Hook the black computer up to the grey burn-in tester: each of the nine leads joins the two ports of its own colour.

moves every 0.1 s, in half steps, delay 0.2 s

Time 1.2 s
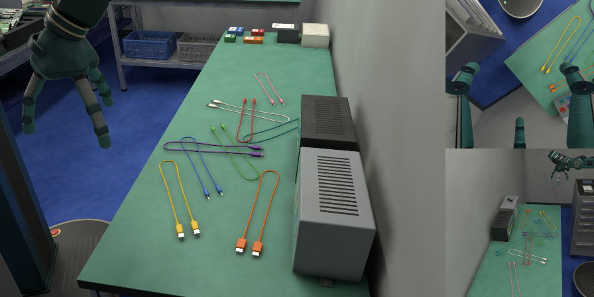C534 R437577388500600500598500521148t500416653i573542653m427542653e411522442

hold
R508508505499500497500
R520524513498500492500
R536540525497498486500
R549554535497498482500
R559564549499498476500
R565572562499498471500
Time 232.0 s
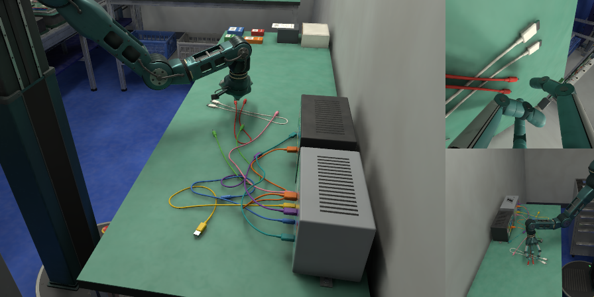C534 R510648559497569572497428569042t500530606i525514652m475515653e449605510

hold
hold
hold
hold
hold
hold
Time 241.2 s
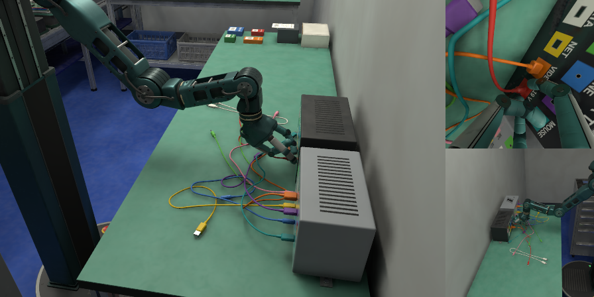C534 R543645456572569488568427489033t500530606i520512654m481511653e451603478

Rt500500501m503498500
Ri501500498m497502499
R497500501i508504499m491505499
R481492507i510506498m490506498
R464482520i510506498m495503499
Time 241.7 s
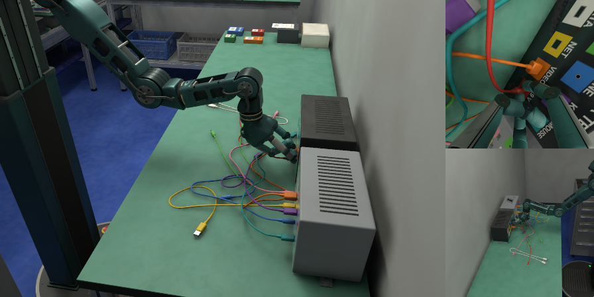C534 R543645456572569488568427489024t500530606i513508654m486508653e451603478

R456480541499494497500i503501499m499500500
R468488536i498499500m502499500
hold
R502500501
hold
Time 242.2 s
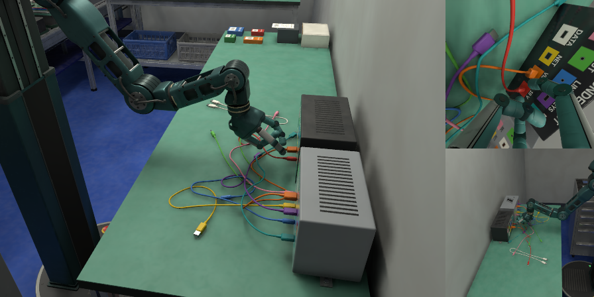C534 R535642462573568490567426491034t500530606i521512652m480511652e444609481

hold
hold
R495488516
R493480533499498497500
R488484556499486494500
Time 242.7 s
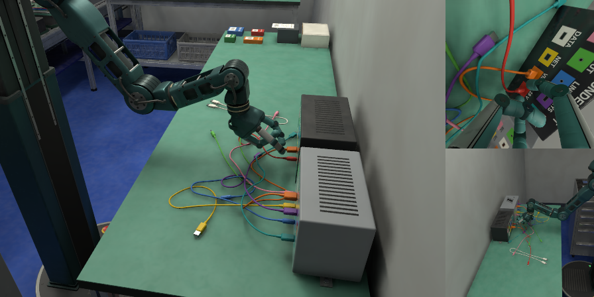C534 R535642462573568490567427491033t500530607i519511652m481511652e444609482

R483492576500474493500
R481496594499460494500
R479498605498448496500
R478500607499444497500
R480500608500442500500
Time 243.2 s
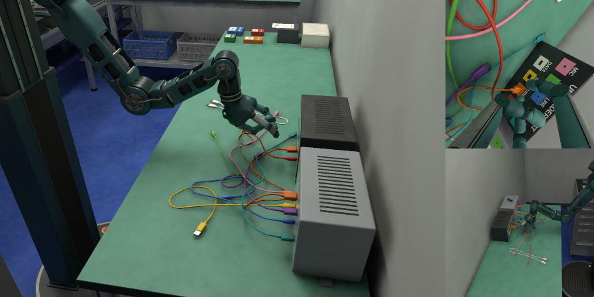C534 R531638483576564507564424508033t500530607i519511652m481511652e438614488

R481502609500440500500
R483500610501440498500
R483502610500442500500
R483502610500442500500
R483504610500442500500
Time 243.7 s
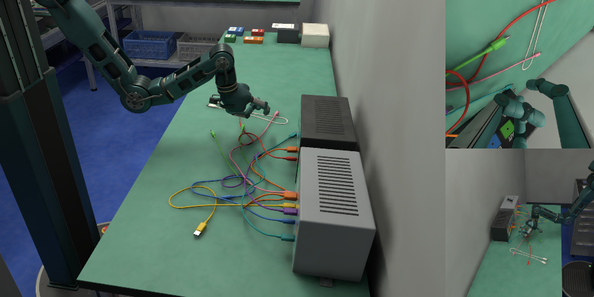C534 R525638514562564546549423540033t500530607i519511652m481511652e438614494

R485504611499442502500
R486508612500444504500
R486512609498450506500
R485520592498466503500
R487526572500480500500
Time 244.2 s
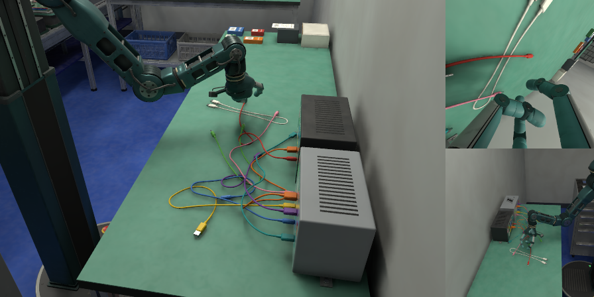C534 R520640546527565571523424561033t500530606i519511652m481511652e447607505

R491530544
R497528519500498500500
R498518506
R500506500
hold
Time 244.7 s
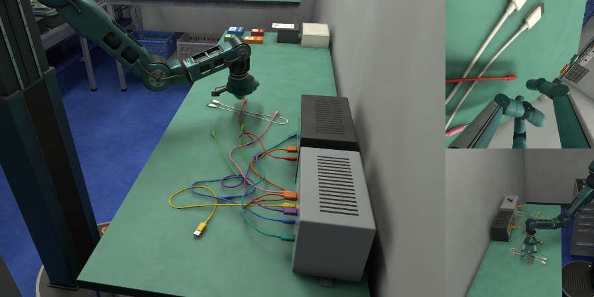C534 R517647560517566573515425564033t500530607i519511652m481511652e448605510

hold
hold
hold
hold
R501500498
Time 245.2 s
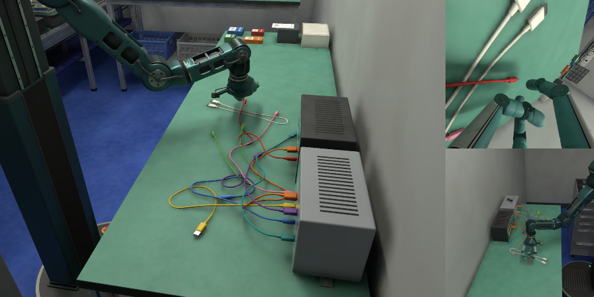C534 R517648560517566573515425564033t500530607i519511652m481511652e448605509

hold
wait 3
R501514506501506498500
R500528507501510498500
R500534504500508500500
R499530502
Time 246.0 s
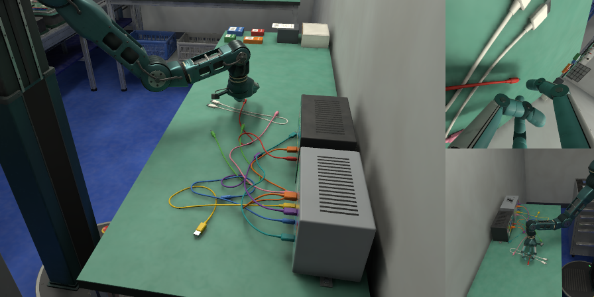C534 R518651561520565573517424563033t500530607i519511652m481511652e447606509

R499522502
R500512500
hold
hold
hold
